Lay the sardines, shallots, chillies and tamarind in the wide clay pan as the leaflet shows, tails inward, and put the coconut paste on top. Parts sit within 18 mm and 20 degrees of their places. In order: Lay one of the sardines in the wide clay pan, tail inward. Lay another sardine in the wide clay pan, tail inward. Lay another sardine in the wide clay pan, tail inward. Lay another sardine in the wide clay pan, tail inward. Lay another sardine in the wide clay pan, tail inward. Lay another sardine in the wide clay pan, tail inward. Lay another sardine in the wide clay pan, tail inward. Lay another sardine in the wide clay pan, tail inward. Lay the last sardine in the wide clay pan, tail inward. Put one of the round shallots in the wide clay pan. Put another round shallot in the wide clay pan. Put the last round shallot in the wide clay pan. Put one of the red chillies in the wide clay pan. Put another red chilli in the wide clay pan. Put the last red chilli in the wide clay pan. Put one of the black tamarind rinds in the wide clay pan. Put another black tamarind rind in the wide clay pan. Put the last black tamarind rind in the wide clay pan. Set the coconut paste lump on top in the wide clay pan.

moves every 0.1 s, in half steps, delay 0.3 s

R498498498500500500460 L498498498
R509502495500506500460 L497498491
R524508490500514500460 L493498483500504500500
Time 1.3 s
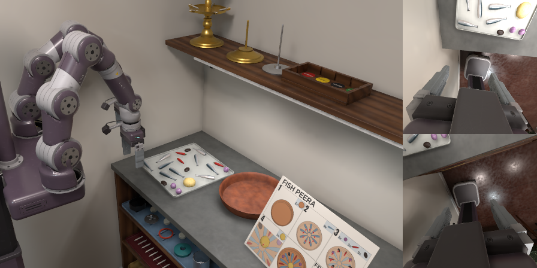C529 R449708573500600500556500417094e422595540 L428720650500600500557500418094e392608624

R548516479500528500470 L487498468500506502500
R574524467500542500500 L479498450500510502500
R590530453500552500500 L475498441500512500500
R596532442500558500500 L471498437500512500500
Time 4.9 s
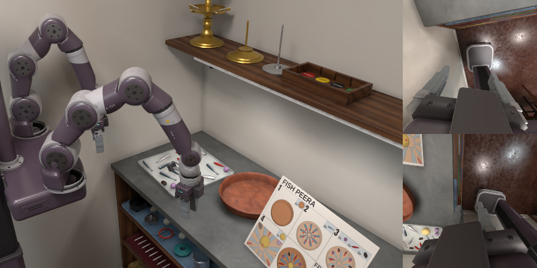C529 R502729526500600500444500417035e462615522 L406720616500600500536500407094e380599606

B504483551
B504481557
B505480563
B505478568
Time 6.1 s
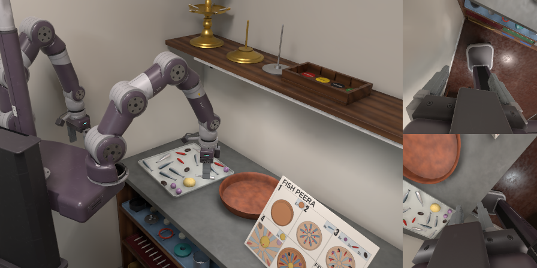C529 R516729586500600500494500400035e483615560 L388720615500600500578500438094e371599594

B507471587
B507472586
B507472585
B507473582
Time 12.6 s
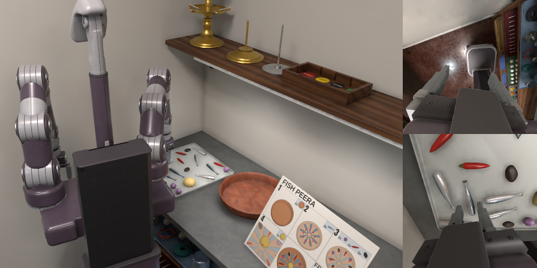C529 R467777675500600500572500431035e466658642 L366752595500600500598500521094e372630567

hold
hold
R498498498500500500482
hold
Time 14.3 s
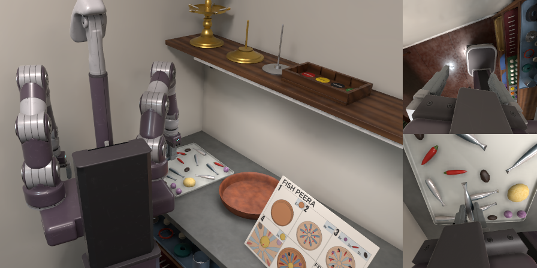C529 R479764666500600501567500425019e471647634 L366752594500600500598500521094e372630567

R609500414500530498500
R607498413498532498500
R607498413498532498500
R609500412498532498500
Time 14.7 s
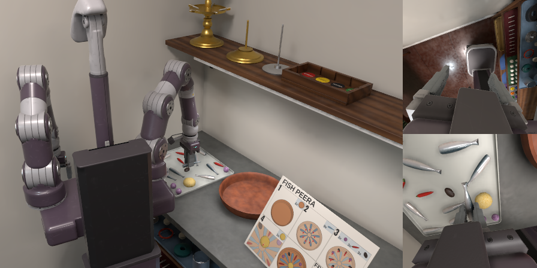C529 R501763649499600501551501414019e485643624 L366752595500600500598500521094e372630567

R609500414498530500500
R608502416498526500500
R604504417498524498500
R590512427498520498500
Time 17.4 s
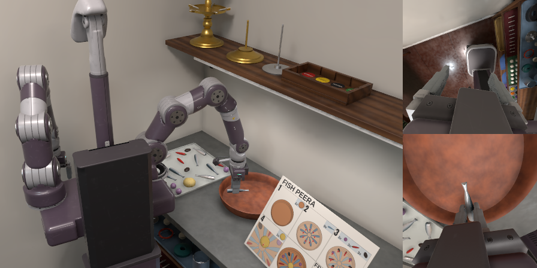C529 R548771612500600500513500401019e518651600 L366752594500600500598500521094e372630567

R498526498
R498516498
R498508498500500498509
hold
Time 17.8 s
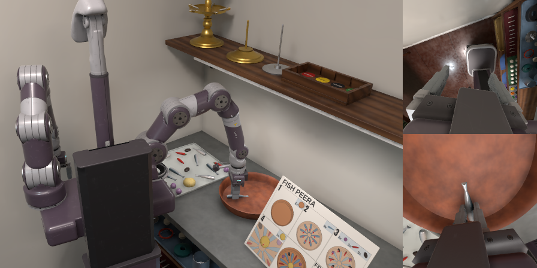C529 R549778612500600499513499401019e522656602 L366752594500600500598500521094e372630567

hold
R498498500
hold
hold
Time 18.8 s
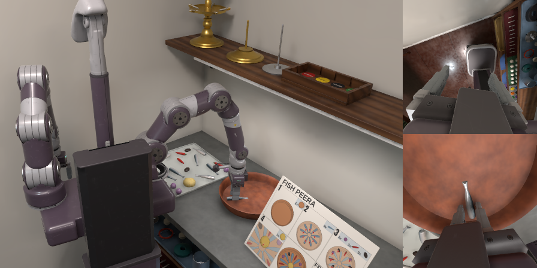C529 R548777612500600500513500401028e521656601 L366752594500600500598500521094e372630567

R432478597500530502500
R430490598500532502500
R430502596500530500500
R433508591502528500500
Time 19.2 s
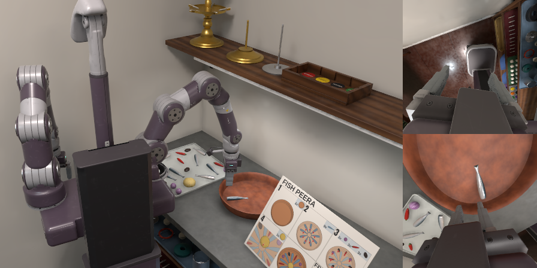C529 R540764624500600500501500400035e511646606 L366752594500600500598500521094e372630567

R444518576502522500500
R456524560502516502500
R472528536
R485524518502504500500
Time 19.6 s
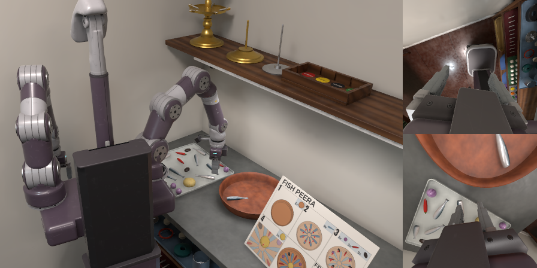C529 R526764644500600499480499402035e502647618 L366752595500600500598500521094e372630567

R493514505
hold
hold
hold
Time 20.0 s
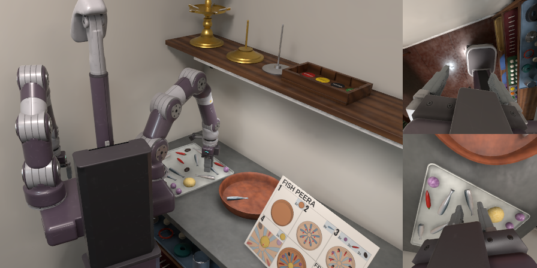C529 R520770653500600500472499404035e500651625 L366752595500600500598500521094e372630567

hold
hold
R498510500
R498524500
R498532498
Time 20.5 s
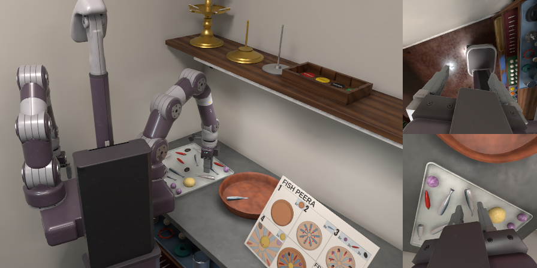C529 R520770653500600500472500404035e500652626 L366752595500600500598500521094e372630567

R498534498
R498530498
R496524497
R498514498
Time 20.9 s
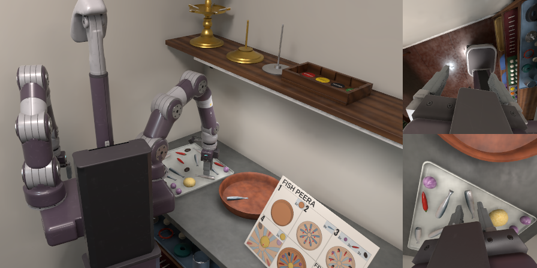C529 R520775653499600500472500404035e501655628 L366752595500600500598500521094e372630567

R498508498
R500502498
hold
hold
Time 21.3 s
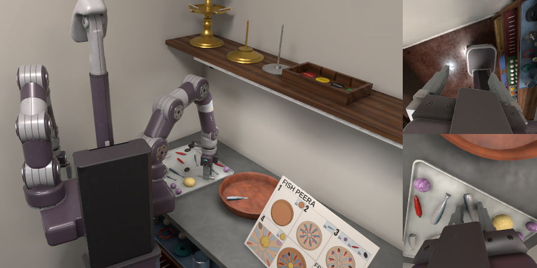C529 R520780653500600500472500404035e502659630 L366752595500600500598500521094e372630567

R498498498500500500482
hold
hold
hold
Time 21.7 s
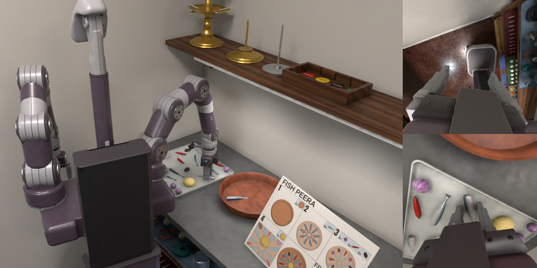C529 R520781653500600500472500404031e502660630 L366752595500600500598500521094e372630567

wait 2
R500480498
R503458496500500498500
R517432482500504498500
R536420465500510500500
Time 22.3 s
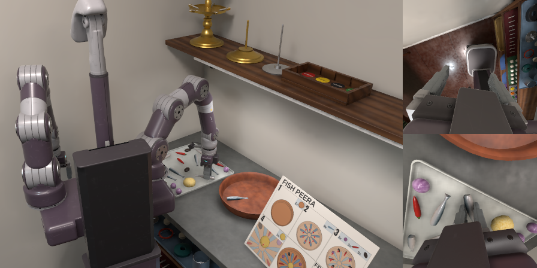C529 R520781653500600500472500404019e502660630 L366752595500600500598500521094e372630567

R562432443500516500500
R582456426500522500500
R594478416500528500500
R596492414500532500500
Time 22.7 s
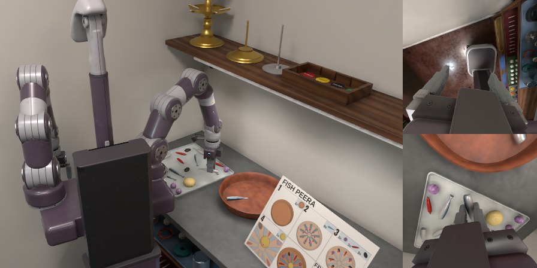C529 R525767648500600500468501405019e501651623 L366752595500600500598500521094e372630567

R597498412498534500500
R597500412498536500500
R597500412498534500500
R597500412498534500500
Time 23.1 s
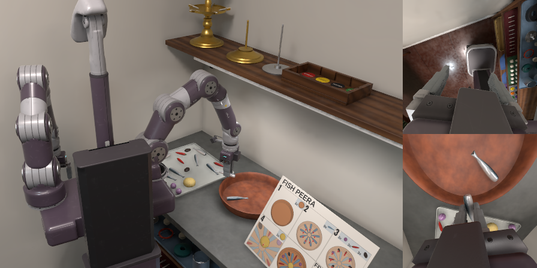C529 R544763632500600501450501413019e510648611 L366752594500600500598500521094e372630567

R596502414498530498500
R592506417500526498500
R578512429500522498500
R562520443498516498500
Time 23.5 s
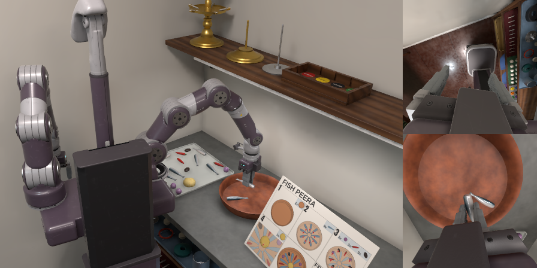C529 R564763614499600501430500428019e521652600 L366752594500600500598500521094e372630567

R540524462498508498500
R522524479
R509514491
hold
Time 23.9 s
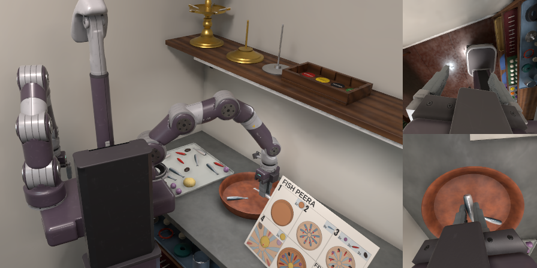C529 R579766601500600501422500438019e529660591 L366752594500600500598500521094e372630567

hold
hold
hold
R496510497500502500500
R497524495
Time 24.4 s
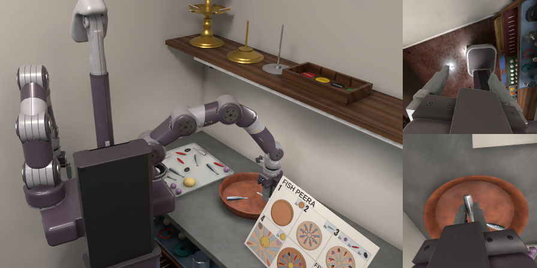C529 R581769599500600500421500438019e532663590 L366752594500600500598500521094e372630567

R497534495
R499536496
R498532498
R498524500
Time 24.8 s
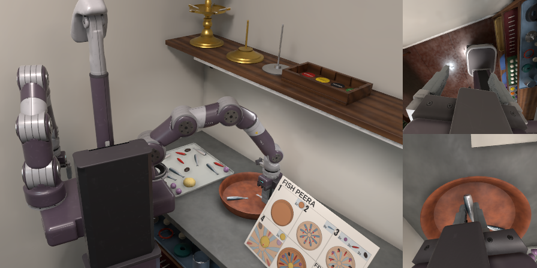C529 R581773598500600500421500439019e533665590 L366752594500600500598500521094e372630567

R496516499
R498508500498500500509
hold
R500498500500500500500
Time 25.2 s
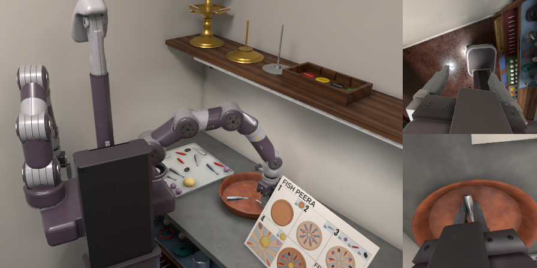C529 R581779598500600500421500439019e535670590 L366752594500600500598500521094e372630567

R498498500
hold
hold
R498480500
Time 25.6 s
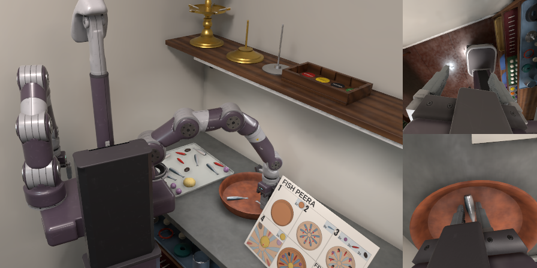C529 R581780598500600500421500439028e535671590 L366752594500600500598500521094e372630567

R495460503
R483436520
R466424539500502500507
R447434567
R432458586500504500500
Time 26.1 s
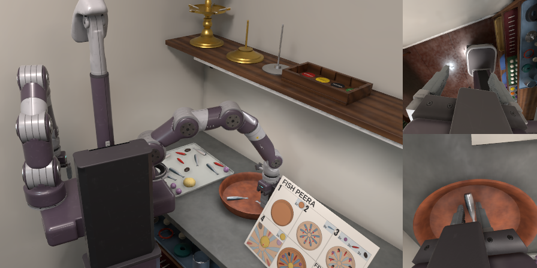C529 R581776598500600500421500439028e534668590 L366752594500600500598500521094e372630567

R422480597
R419492601500504502500
R421498601502504502500
R419500601502504502500
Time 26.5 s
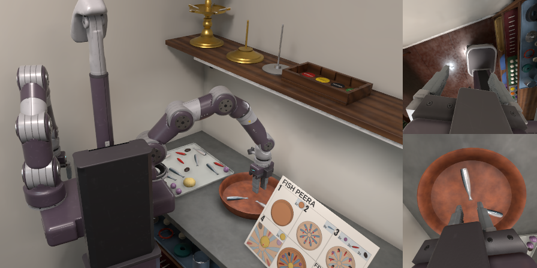C529 R572764611501600500420501440035e525656597 L366752594500600500598500521094e372630567

R419498601502504500500
R419498601500506500500
R419498601
R422500599502504502500
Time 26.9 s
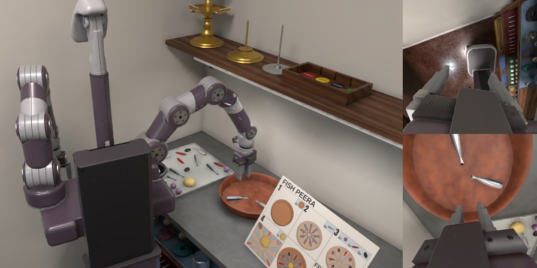C529 R556763631500600500418500443035e517653609 L366752594500600500598500521094e372630567

R424504597502504500500
R427508594502504500500
R437518579
R450524563
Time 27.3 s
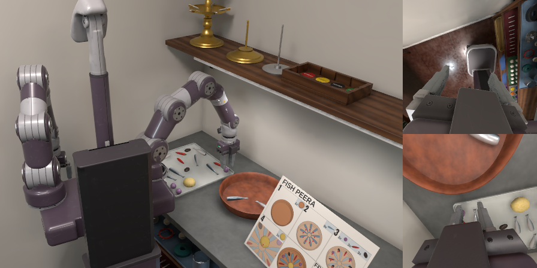C529 R539763652500600499416500445035e507653621 L366752595500600500598500521094e372630567

R468528537
R483526518
R495516505502502500500
hold
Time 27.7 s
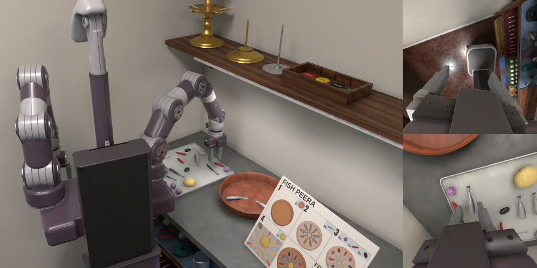C529 R527767669501600499415500447035e500657631 L366752595500600500598500521094e372630567

hold
hold
R498498498
hold
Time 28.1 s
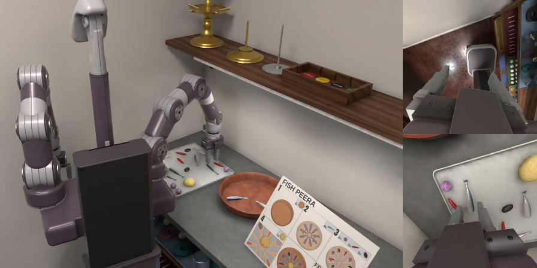C529 R525771672500600500415500447035e500660634 L366752595500600500598500521094e372630567

hold
R498508502500502500500
R495520505500506502500
R495530505500506502500
R497532506500506500500
R498530502
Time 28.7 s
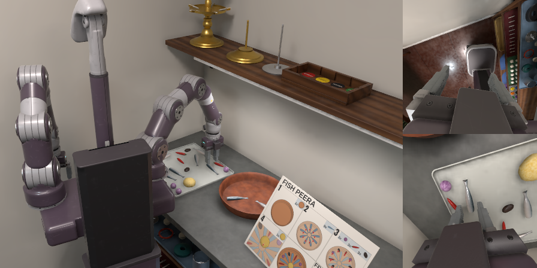C529 R524772672500600500414500448035e500661634 L366752595500600500598500521094e372630567

R498524498
R498514498
R500508498
hold
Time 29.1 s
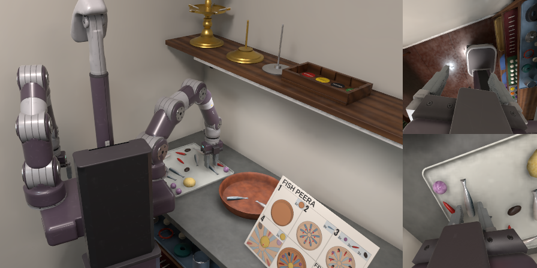C529 R524779673500600499413499451035e501666637 L366752595500600500598500521094e372630567

hold
R498496498
R498496498500500500482
hold
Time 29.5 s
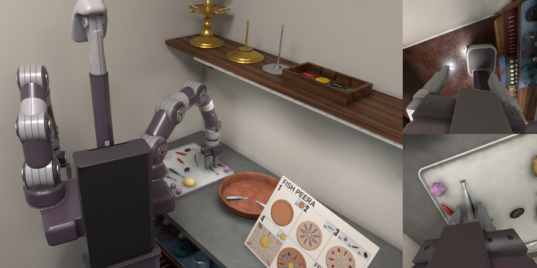C529 R524781673500600500413500451035e501668638 L366752595500600500598500521094e372630567

hold
hold
hold
hold
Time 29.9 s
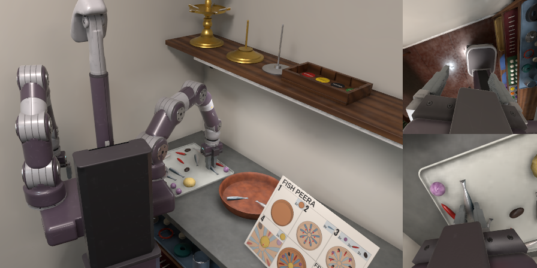C529 R524781673500600499413499451019e501668637 L366752595500600500598500521094e372630567

hold
Re503494505 Le500500498
R499498496
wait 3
R500478498
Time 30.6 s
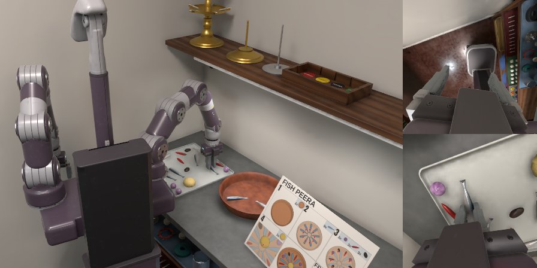C529 R524781673500600500413499451019e501667638 L366752595500600500598500521094e372630567

R503458494502500498500
R517432480502502498500
R534420461500506500500
R558432438500510500500
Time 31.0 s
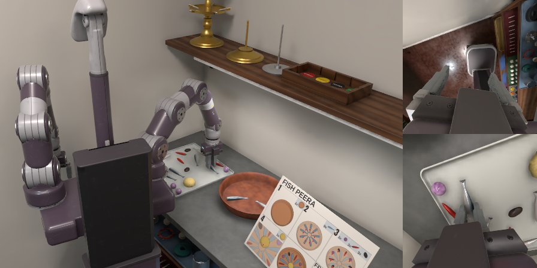C529 R524778673500600500413500451019e501667638 L366752595500600500598500521094e372631567

R576456419500512500500
R587478408500514500500
R592492407498516500500
R590502407498516500500
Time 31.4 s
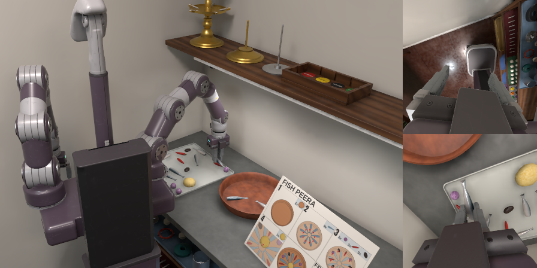C529 R533765664500600501410501456019e503656630 L366752595500600500598500521094e372630567

R585506410498514500500
R573512422498510500500
R558518438498508498500
R537522459
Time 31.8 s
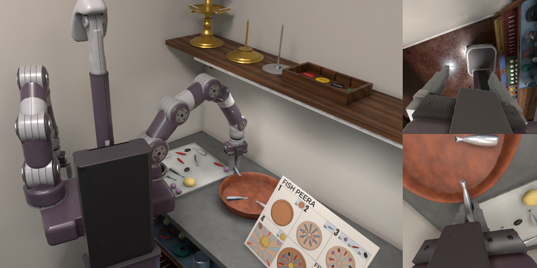C529 R551764645500600501406500466019e513654618 L366752595500600500598500521094e372631567

R520522477
R507514491500500500500
hold
hold
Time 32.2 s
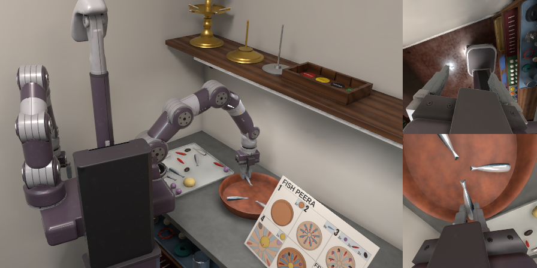C529 R562768634500600500405500470019e521658611 L366752594500600500598500521094e372630567

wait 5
R498498500
hold
hold
hold
R500512502500502500500
R499524504
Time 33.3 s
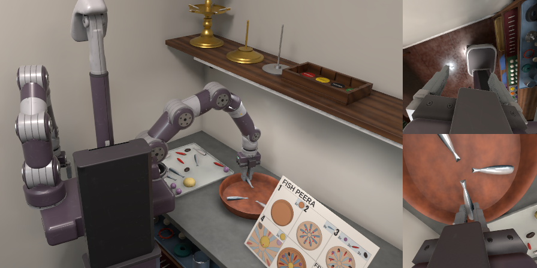C529 R562769634500600500405500470019e522659611 L366752594500600500598500521094e372630567

R497534506500504498500
R497534504
R498532502
R498524500500500500500
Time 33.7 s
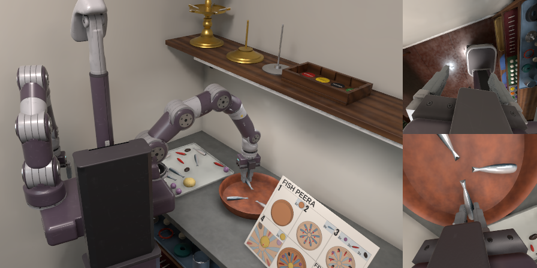C529 R563772635500600500404500471019e523662612 L366752594500600500598500521094e372631567

R498516500
R500508500500500500509
hold
R498498498
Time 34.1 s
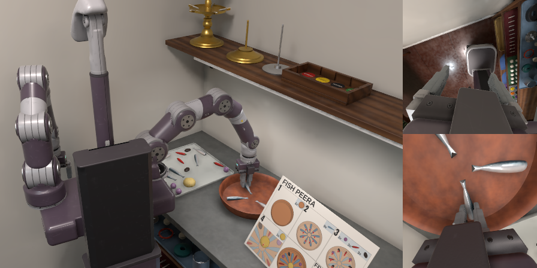C529 R562779635500600500404500472019e525667613 L366752594500600500598500521094e372630567

R498498498
hold
hold
R498478500
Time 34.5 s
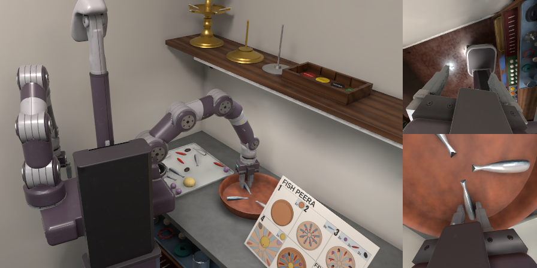C529 R562780635500600500404500472028e525668614 L366752594500600500598500521094e372630567

R494456501
R470432508500496500500
R443422517500490500507
R411436528500486500500
R385462537500480502500
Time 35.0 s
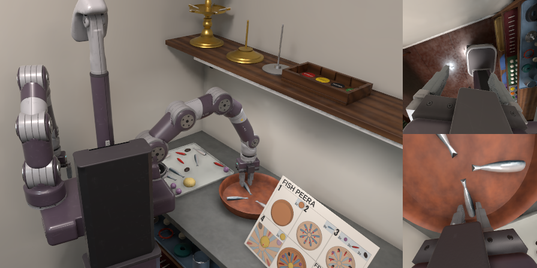C529 R562776635500600500404500472028e524664613 L366752595500600500598500521094e372630567

R374484539500476502500
R372494541500474502500
R372498541500474502500
R370500540500472502500
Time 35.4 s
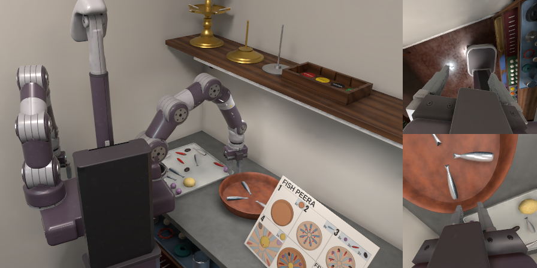C529 R546764641501600500407501463035e512651615 L366752594500600500598500521094e372631567

R370500540500472502500
R370500540500474502500
R372502539500476502500
R379508538502478502500
